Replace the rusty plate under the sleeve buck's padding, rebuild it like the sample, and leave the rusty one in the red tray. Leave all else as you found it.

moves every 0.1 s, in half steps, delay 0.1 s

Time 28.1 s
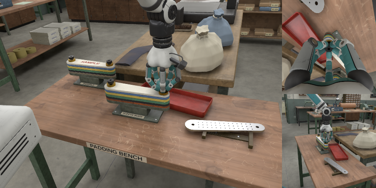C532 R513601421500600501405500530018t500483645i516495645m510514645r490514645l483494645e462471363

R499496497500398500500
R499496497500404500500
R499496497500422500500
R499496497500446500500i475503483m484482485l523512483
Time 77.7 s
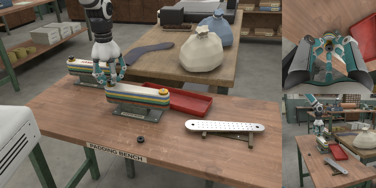C532 R465600440500600500583500444038t500473646i526492647m516522647r484521646l474491646e439467371

R501498498500602500500
R499500497500602500500
R499498497500594500500
R501498498500576500500
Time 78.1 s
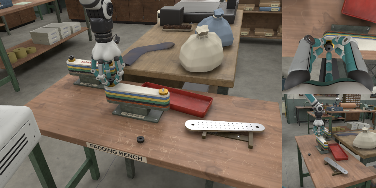C532 R465600440500600500520500402038t500473646i526492647m516522647r484521646l474491646e440467371

R501498498501552498500
R501498498500524500500
R501498498500506500500
hold
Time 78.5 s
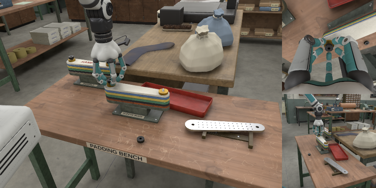C532 R465600440500600500480500402038t500473646i526492647m516522647r484521646l474491646e439467371

hold
R499498497
hold
R501500498
R501500498
hold
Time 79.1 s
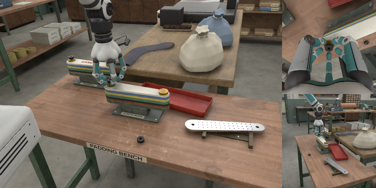C532 R465601440500600500480500402038t500473646i526492647m516522647r484521646l474491646e439467371

hold
Rt500503500i496501500m498497500r502498500l503501500
Rt500506500i493502500m496494500r504495500l506502500
R501498498500496500500t500509500i490503500m494492500r506492500l509503500
R501498498500490500500t500505500i494502500m497495500r503496500l505502500
R501498498502472501500t500505500i494502499m497495499r503496500l505502500
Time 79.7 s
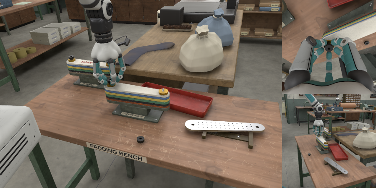C532 R465601440500600500481500402027t500478647i521493647m513518647r487518647l479493647e439467371

R499498497502452501500t500503498i494502497m497495497r503496498l505502498
R499498497500426500500t500511494i483505490m490486490r509487491l515505491
R499500497498406499500t500518489i474508482m484478482r515479483l524508483
R499498497500398500500t500520488i471508479m483476480r516478481l527509480
